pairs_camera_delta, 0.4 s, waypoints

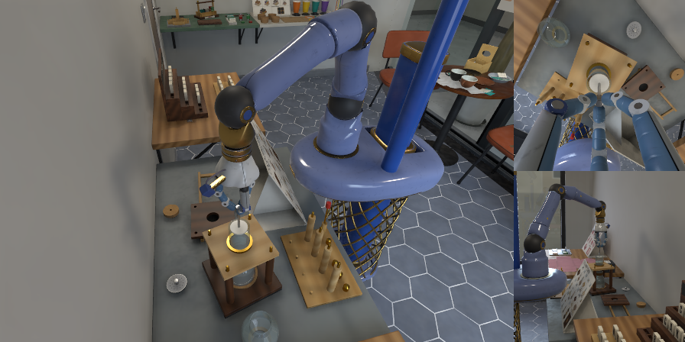R -44 80 677, -2 77 64, -40 -59 70, 9, tips 0 -13 146, 10 6 147, -11 6 146. Base. Camera 815, 2 -77 -64

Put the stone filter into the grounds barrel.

position x=+0 y=+21 z=+19 rotation rx=+0.7 ry=+0.4 rz=-0.5 grip=-9 thumb thumb_x=+0 thumb_y=+8 thumb_z=-4 index index_x=-12 index_y=-7 index_z=-7 middle middle_x=+11 middle_y=-6 middle_z=-6
